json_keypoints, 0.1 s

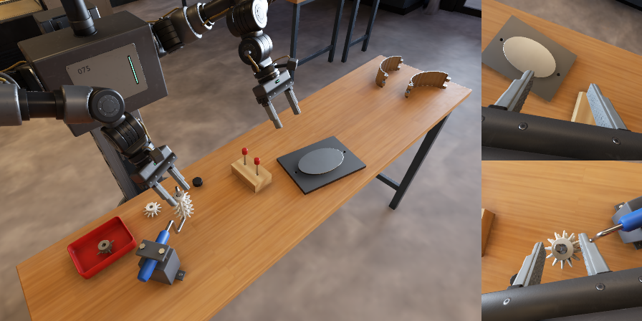R 571 -48 132, 52 22 -82, 39 -92 1, 47. L 603 318 206, 58 6 -81, 11 -99 0, 75. Camera 1062 -208 747, -55 42 -72, 64 77 -5
{"right": {"points": [507.9, -74.4, 231.4, 557.4, -17.3, 132.3, 583.8, -79.1, 132.6]}, "left": {"points": [533.5, 311.1, 303.6, 608.0, 271.1, 206.1, 597.8, 365.8, 206.0]}}

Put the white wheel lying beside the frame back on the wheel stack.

{"right": {"points": [508.1, -74.2, 252.0, 557.6, -17.1, 152.9, 584.1, -78.9, 153.2]}}
